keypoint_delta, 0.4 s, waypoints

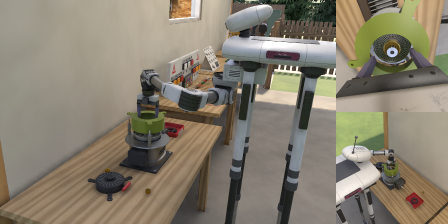R -91 581 1574, -1 100 0, 93 1 -36, 93. Base. Camera 850, 1 33 94, 100 -3 0

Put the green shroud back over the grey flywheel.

R500525500497500502505500499 B500500500
